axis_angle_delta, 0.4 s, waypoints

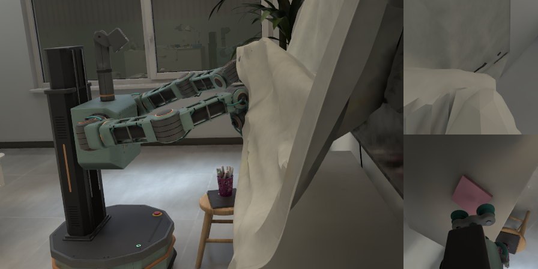R 715 -226 636, 43 0 -90, -83 -38 -40, 40. L 741 -216 1049, 72 -51 47, -69 -55 47, 40. Camera 727 -1664 1114, -16 96 -24, 99 15 -6

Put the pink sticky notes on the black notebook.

right position: -0.1 0.1 -1.0; rotation: 0.29 0.65 -0.70 11.5
left position: 0.0 0.0 0.0; rotation: -0.12 0.67 -0.73 0.1
